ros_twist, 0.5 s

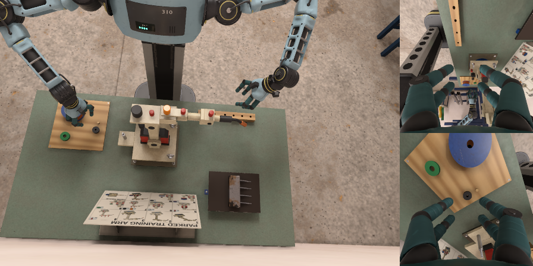R 347 -316 146, 3 6 -100, -84 54 1, 45, tips 18 -31 131, 19 30 132, -19 30 131, -19 -30 131. L 276 352 320, 0 -50 -86, 100 0 0, 44, tips 18 31 131, 19 -30 131, -19 -31 131, -19 30 131. Base. Camera 797 96 1325, -33 9 -94, -5 99 11

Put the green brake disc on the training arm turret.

right_twist: {linear: {x: 0.075, y: -0.163, z: -0.137}, angular: {x: -0.07, y: 0.05, z: 0.09}}
right_gripper: {position: 0.045}
right_thumb: {thumb_x: 0.000, thumb_y: 0.000, thumb_z: 0.000}
right_index: {index_x: 0.000, index_y: 0.000, index_z: 0.000}
right_middle: {middle_x: 0.000, middle_y: 0.000, middle_z: 0.000}
right_ring: {ring_x: 0.000, ring_y: 0.000, ring_z: 0.000}
left_twist: {linear: {x: 0.001, y: -0.001, z: 0.000}, angular: {x: 0.00, y: 0.00, z: 0.00}}
left_gripper: {position: 0.045}
left_thumb: {thumb_x: 0.000, thumb_y: 0.000, thumb_z: 0.000}
left_index: {index_x: 0.000, index_y: 0.000, index_z: 0.000}
left_middle: {middle_x: 0.000, middle_y: 0.000, middle_z: 0.000}
left_ring: {ring_x: 0.000, ring_y: 0.000, ring_z: 0.000}
cmd_vel: {linear: {x: 0.000, y: 0.000}, angular: {z: 0.000}}
